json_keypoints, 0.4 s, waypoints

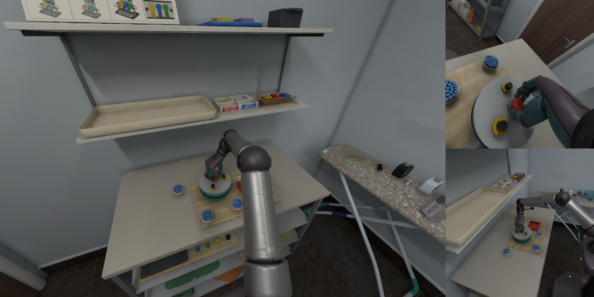R 634 -57 115, 0 0 -100, -24 97 0, 25, tips 17 27 124, 24 66 125, 5 67 125, -10 43 56, -22 42 51. Base. Camera 27 122 740, 77 -29 -57, -35 -94 0
{"arm": {"points": [633.5, -57.5, 235.1, 639.0, -79.2, 115.1, 628.3, -35.7, 115.1], "thumb": [17.5, 26.7, 124.0], "index": [24.1, 65.9, 124.7], "middle": [4.9, 67.2, 125.2], "ring": [-10.1, 42.8, 56.0], "little": [-21.8, 41.6, 51.1]}, "base": [0.0, 0.0, 0.000]}

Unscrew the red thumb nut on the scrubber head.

{"arm": {"points": [632.6, -57.7, 235.6, 610.9, -77.3, 115.6, 653.6, -37.9, 115.5], "thumb": [15.4, 19.2, 124.0], "index": [24.0, 73.4, 124.7], "middle": [5.5, 73.5, 125.3], "ring": [-10.0, 41.5, 62.3], "little": [-20.9, 39.3, 57.8]}}
